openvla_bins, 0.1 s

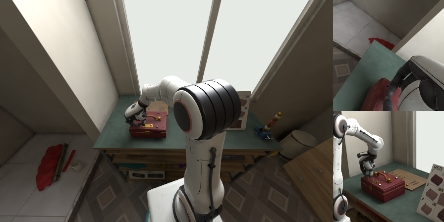R -198 99 770, 9 72 69, -99 -3 15, 0, tips 25 51 154, 26 80 157, 9 64 89, -15 61 80, -31 59 72. Base. Camera 708, 0 -74 -68

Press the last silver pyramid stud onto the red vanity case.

128 128 128 128 128 128 0 128 128 128 128 128 128 128 128 128 128 128 128 128 128 128 128 128 128
